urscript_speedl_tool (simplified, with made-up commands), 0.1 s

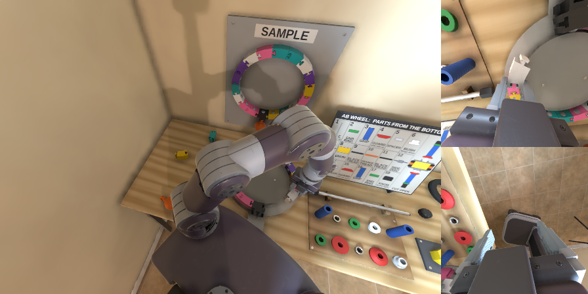R 457 660 -122, 0 100 0, -25 0 -97, 94. L 318 690 278, 1 100 0, -78 0 62, 32. Base. Head 40 54. Camera 1496, 0 81 59, 100 0 0

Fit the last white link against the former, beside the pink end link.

right: speedl(in_tool([0.000, 0.000, 0.000, 0.00, 0.00, 0.00]), a=5)
right: rq_move(0)
left: speedl(in_tool([-0.011, -0.006, 0.025, 0.00, 0.00, 0.00]), a=5)
left: rq_move(254)
set_base([0.000, 0.000, 0.00])
set_head([0.00, 0.00])
